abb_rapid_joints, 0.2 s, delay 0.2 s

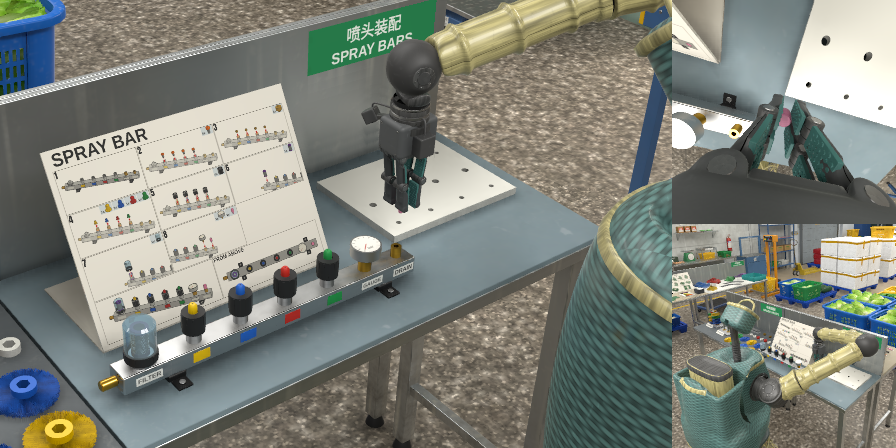R joints 128 44 56 118 -69 -73 71, 641 -165 101, 1 -1 -100, -14 -99 1, 13. Torso joints 505. Base. Camera -344 1092 1050, 56 -63 -54, -72 -69 4
MoveAbsJ [127.7,43.7,55.9,117.8,-69.4,-73.3,71.2], vmax, fine, tool0;
g_MoveTo 13.1;
Set_torso [504.6];
Set_base [0.0,0.0,0.0];

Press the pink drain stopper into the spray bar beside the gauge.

MoveAbsJ [127.8,38.6,58.4,120.6,-67.5,-71.3,78.3], vmax, fine, tool0;
g_MoveTo 6.9;
Set_torso [505.5];
